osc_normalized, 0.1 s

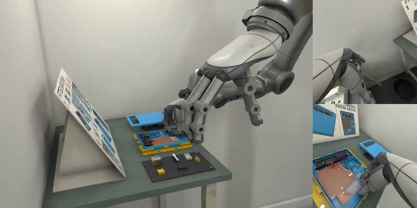R 521 -457 19, 17 9 -98, 27 -96 -4, 0, tips 18 39 123, 19 62 124, 7 48 73, -11 45 65. L 673 49 252, 0 0 -100, -100 0 0, 104, tips 9 10 133, 25 -112 135, 6 -113 135, -11 -113 131. Base. Camera 924 383 410, -36 -89 -29, -92 39 -4

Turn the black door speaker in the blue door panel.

[0.000, 0.000, 0.000, 0.002, -0.001, -0.115, 1.00, 0.000, 0.000, 0.000, 0.000, 0.000, 0.000, 0.000, 0.000, 0.000, 0.000, 0.000, 0.000, 0.000, 0.000, 0.000, 0.000, 0.000, 0.000, -1.00, 0.000, 0.000, 0.000, 0.000, 0.000, 0.000, 0.000, 0.000, 0.000, 0.000, 0.000, 0.000, 0.000, 0.000, 0.000]
